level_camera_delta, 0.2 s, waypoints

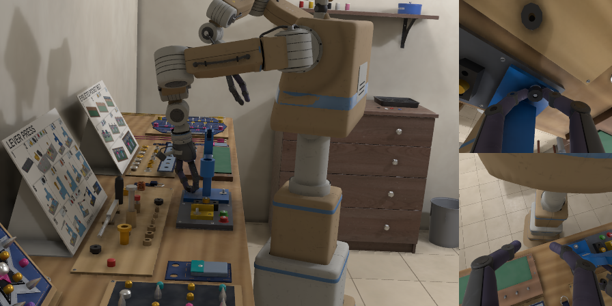R 61 282 1849, 49 86 -15, -32 1 -95, 47, tips 0 -33 146, 0 32 146. L -91 524 1651, 17 98 12, -60 0 80, 18, tips 0 17 145, 0 -17 146. Base. Camera 562, 1 24 97, 100 -5 0

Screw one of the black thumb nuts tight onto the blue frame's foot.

R500500500500500500501t500500500i500500500 L500500500500520501485t500464477i500549462 B500500500
